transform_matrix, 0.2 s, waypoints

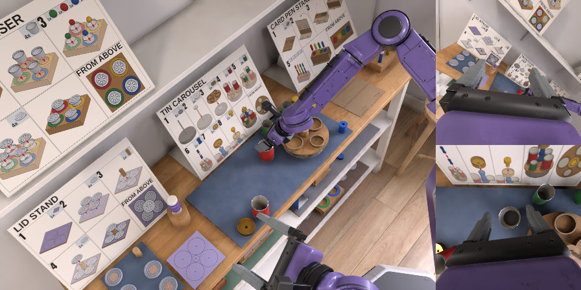R 585 -346 107, 53 -20 -83, -36 -93 0, 74. L 519 183 478, 83 -49 -26, -35 -83 44, 94. Camera 423 466 1173, 24 -57 -79, -97 -20 -15
right matrix: 0.770 -0.358 0.527 0.585 -0.296 -0.934 -0.202 -0.346 0.565 0.000 -0.825 0.107; gripper: 0.074
left matrix: 0.428 -0.349 0.834 0.519 0.272 -0.830 -0.487 0.183 0.862 0.435 -0.260 0.478; gripper: 0.094

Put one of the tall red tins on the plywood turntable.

right matrix: 0.769 -0.359 0.529 0.585 -0.296 -0.933 -0.203 -0.346 0.567 0.000 -0.824 0.082
left matrix: 0.427 -0.349 0.834 0.519 0.273 -0.830 -0.487 0.183 0.862 0.435 -0.260 0.478
